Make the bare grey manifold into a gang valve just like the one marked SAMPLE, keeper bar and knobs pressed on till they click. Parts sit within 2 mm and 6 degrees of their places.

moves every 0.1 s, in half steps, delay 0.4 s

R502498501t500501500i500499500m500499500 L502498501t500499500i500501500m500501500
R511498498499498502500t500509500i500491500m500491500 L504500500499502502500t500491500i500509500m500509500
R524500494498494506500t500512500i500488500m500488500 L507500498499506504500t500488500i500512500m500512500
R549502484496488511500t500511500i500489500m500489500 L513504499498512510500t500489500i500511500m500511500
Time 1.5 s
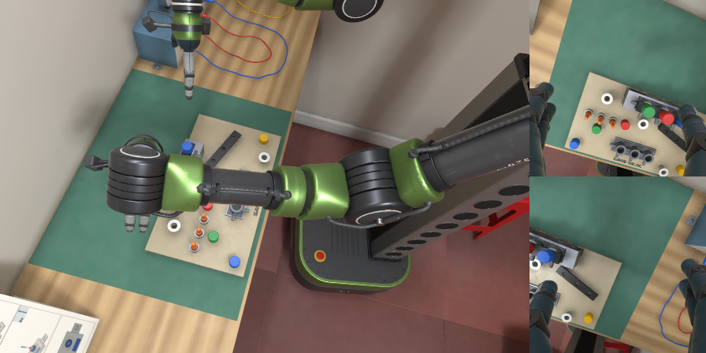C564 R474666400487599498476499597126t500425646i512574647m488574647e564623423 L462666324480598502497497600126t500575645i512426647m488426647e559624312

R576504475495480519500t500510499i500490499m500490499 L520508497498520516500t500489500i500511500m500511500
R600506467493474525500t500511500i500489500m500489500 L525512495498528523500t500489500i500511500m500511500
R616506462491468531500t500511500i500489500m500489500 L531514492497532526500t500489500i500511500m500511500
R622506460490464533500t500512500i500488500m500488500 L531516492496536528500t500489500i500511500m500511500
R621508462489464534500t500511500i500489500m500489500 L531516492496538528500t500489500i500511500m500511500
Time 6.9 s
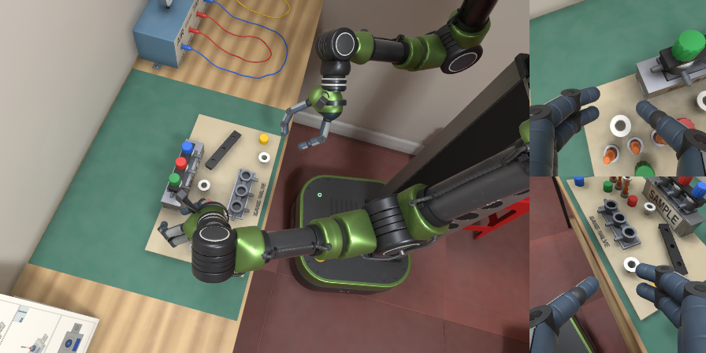C564 R543695375444567450422479560038t500472646i512527646m488527646e644664431 L476699319441576526558518579038t500528645i512473646m488473646e583661309

hold
hold
hold
hold
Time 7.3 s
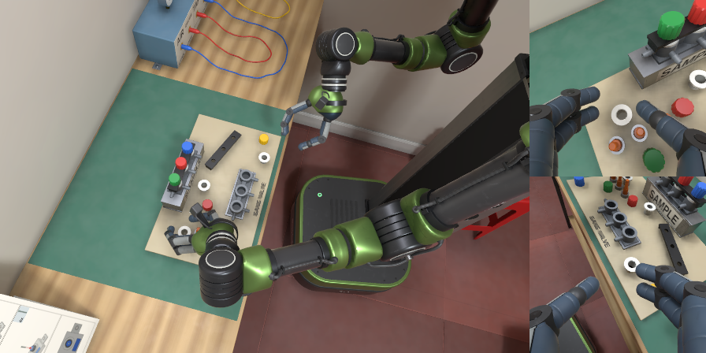C564 R543695375444567450422479560038t500472646i512527646m488527646e644664431 L480700316439569539568520570038t500528645i512473646m488473646e585661307

hold
L496516505
L490534509
L487548512
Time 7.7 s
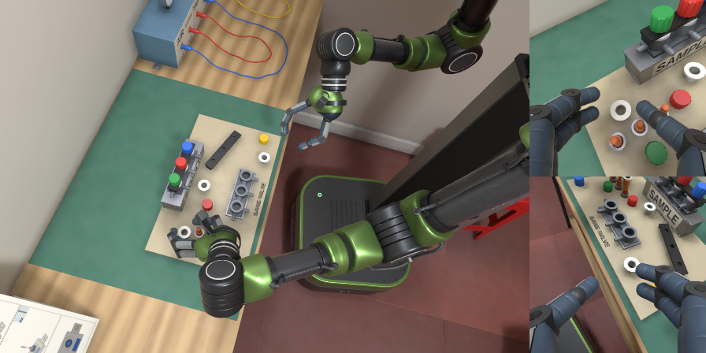C564 R543695375444567450422479560038t500472646i512527646m488527646e644664431 L482701315440567544572521567038t500528645i512473646m488473646e585661306

L488550510
L493542508
L497530503
hold
L502508501
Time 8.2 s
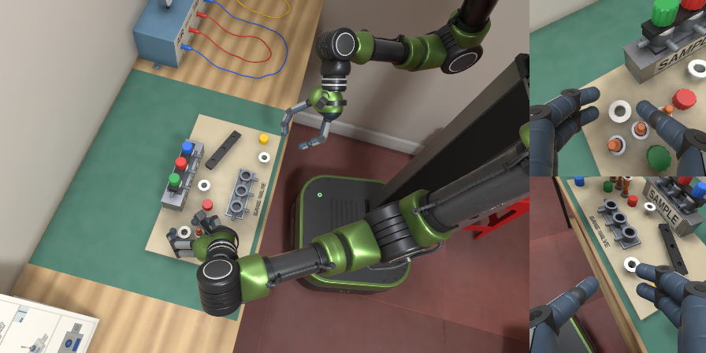C564 R543695375444567450422479560038t500472646i512527646m488527646e644664431 L480705316440567544572521567038t500528645i512473646m488473646e583661306

hold
hold
hold
Lt500496500i500503500m500503500
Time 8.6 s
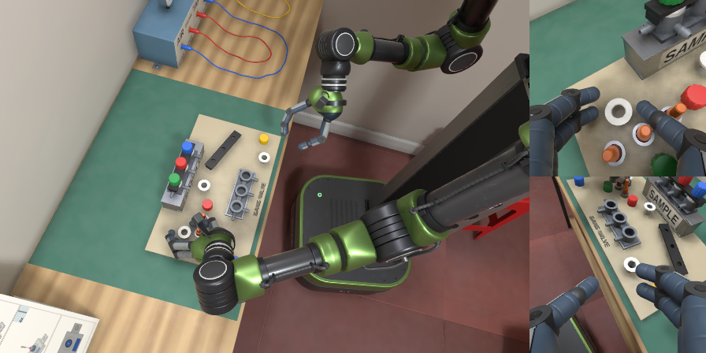C564 R543695375444567450422479560038t500472646i512527646m488527646e644664431 L479711317440567544572521567038t500528645i512473646m488473646e582660306

Lt500495500i500509500m500509500
Lt500495500
Lt500495500i500504500m500504500
Lt500495500i500503500m500503500
Lt500498499i500501500m500501500
